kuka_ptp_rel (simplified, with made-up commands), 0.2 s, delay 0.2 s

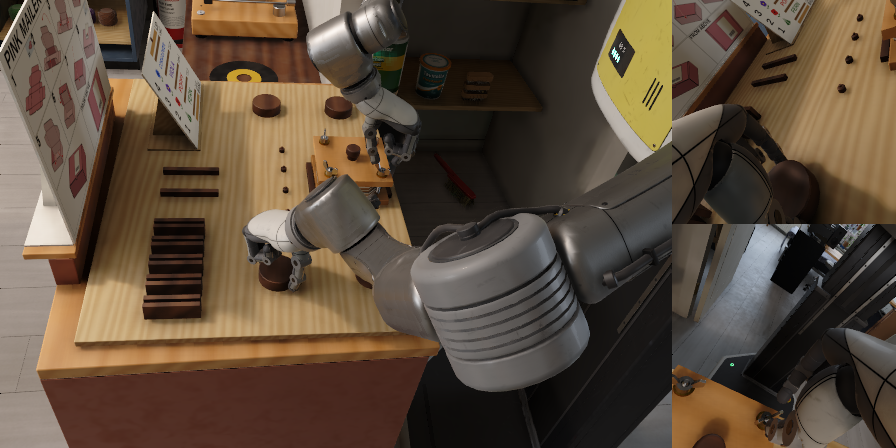R joints 49 44 -61 121 102 -100 -92, 401 -139 111, -1 0 -100, -100 6 1, 10, tips 16 32 134, 17 69 135, 7 48 80, -11 44 72. L joints 68 44 -109 105 13 -35 84, 579 61 31, 0 0 -100, -76 65 0, 37, tips 12 -11 134, 18 -80 135, 7 -49 67, -11 -46 60. Torso joints 823. Base. Camera 580 687 735, -10 -72 -69, -99 3 11

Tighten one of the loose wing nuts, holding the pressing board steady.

R: PTP_REL {A1 -0.62, A2 -0.29, A3 -0.47, A4 -0.53, A5 -1.14, A6 0.36, A7 -0.77}
L: GRIP(21.8)
